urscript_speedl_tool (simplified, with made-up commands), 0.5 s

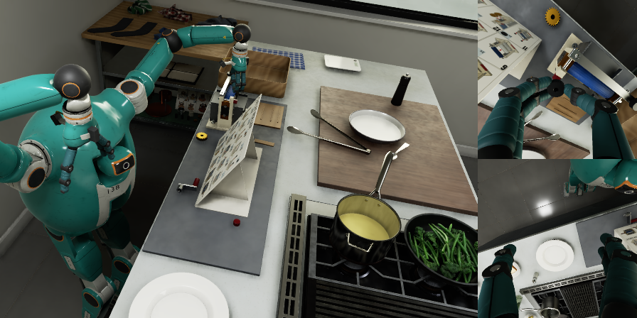R -296 673 761, 0 100 0, 43 0 90, 126, tips 0 -75 146, 12 74 147, -12 74 147. L 75 843 1541, 0 100 1, -38 -1 93, 17, tips 0 17 144, 12 -16 146, -12 -17 146. Base. Camera 1078, 6 62 78, 99 -10 0

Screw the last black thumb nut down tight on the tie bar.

right: speedl(in_tool([0.000, 0.000, 0.000, 0.00, 0.00, 0.00]), a=5)
right: rq_move(0)
right: set_thumb([0.000, 0.000, 0.000])
right: set_index([0.000, 0.000, 0.000])
right: set_middle([0.000, 0.000, 0.000])
left: speedl(in_tool([0.075, 0.063, 0.003, -0.01, -0.01, -0.36]), a=5)
left: rq_move(252)
left: set_thumb([0.000, 0.000, 0.000])
left: set_index([0.000, 0.000, 0.000])
left: set_middle([0.000, 0.000, 0.000])
set_base([0.000, 0.000, 0.000])
